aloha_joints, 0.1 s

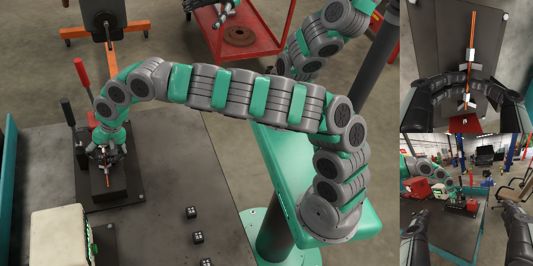R joints 89 -6 15 35 43 28 -23, 344 -335 357, 86 44 -27, 44 -90 -5, 126, tips 0 -75 146, 12 74 147, -12 74 147. L joints -62 11 28 14 127 -23 41, 682 -41 67, 23 2 -97, 97 9 23, 2, tips 0 12 130, 12 -8 130, -12 -8 130. Camera 564 657 961, -16 -64 -75, -98 19 5
[-1.082, 0.194, 0.484, 0.242, 2.211, -0.404, 0.722, 0.02, 0.000, 0.012, 0.130, 0.012, -0.008, 0.130, -0.012, -0.008, 0.130, 1.560, -0.099, 0.262, 0.614, 0.749, 0.485, -0.406, 1.00, 0.000, -0.075, 0.146, 0.012, 0.074, 0.147, -0.012, 0.074, 0.147]

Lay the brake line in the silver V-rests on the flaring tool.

[-1.055, 0.179, 0.472, 0.266, 2.154, -0.391, 0.794, 0.13, 0.000, 0.020, 0.130, 0.012, -0.017, 0.130, -0.012, -0.017, 0.130, 1.560, -0.099, 0.262, 0.614, 0.749, 0.485, -0.406, 1.00, 0.000, -0.075, 0.146, 0.012, 0.074, 0.147, -0.012, 0.074, 0.147]
